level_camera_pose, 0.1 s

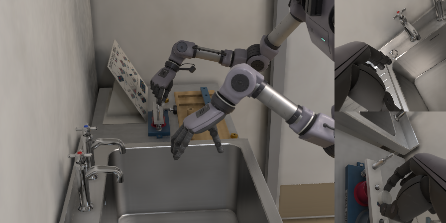R -49 813 1975, -20 98 6, -55 -6 -83, 10, tips 14 30 124, 22 64 125, 5 45 63, -12 42 56, -28 40 51. L 62 630 1188, 0 100 0, 100 0 4, 96, tips 15 12 123, 26 -105 124, 5 -106 125, -16 -106 122, -40 -102 103. Base. Camera 923, -1 40 92, 100 3 0
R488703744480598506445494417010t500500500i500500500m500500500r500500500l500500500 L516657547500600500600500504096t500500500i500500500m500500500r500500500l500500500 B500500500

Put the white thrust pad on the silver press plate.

R485703745480598508436493424000t501508498i499492498
